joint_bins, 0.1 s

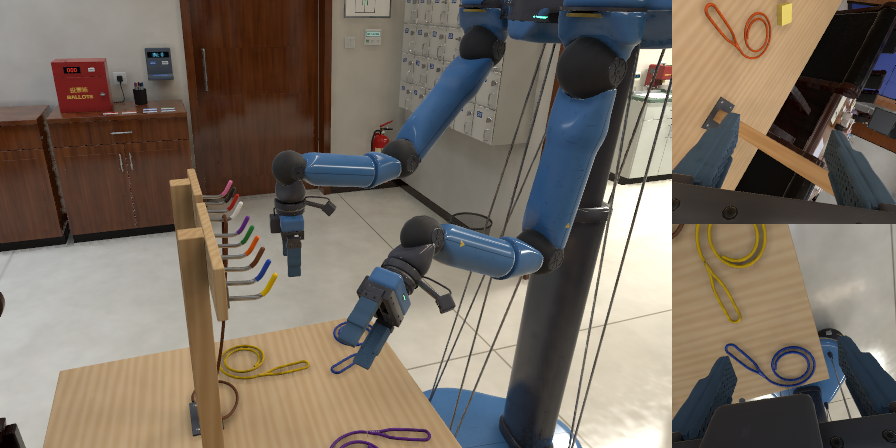R joints -24 40 62 0 -102 24, 610 18 221, 0 0 -100, 0 -100 0, 94. L joints 17 2 112 -23 -61 -62, 558 444 284, 63 56 -54, 37 39 84, 77. Torso joints 767. Base. Camera 725 1068 773, -19 -90 -40, -98 20 2

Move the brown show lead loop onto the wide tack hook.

128 128 128 128 128 128 255 127 125 127 122 148 115 209 128 128 128 128
